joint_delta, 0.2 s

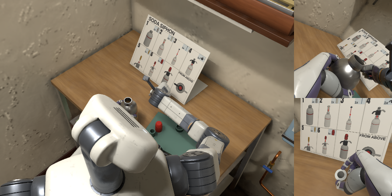R joints 40 28 -51 71 3 -53 114, 724 -241 67, 49 34 -80, 58 -82 1, 17, tips 15 24 124, 15 68 125, 7 44 72, -10 40 64, -21 40 57. L joints 22 7 -45 75 -3 -9 104, 605 -106 105, 25 -93 -26, -97 -26 0, 71, tips 15 -4 125, 21 -90 125, 4 -91 126, -13 -93 122, -27 -91 109. Torso joints 809. Base. Camera -269 -41 1240, 63 -10 -77, -17 -99 -1

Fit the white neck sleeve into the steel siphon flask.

R505515511561518447484484t502518495i503483495m500500497r500500497l501500498 L501501499500502500501485t500475499i500512501m500505499r500505500l500501501 B500500500
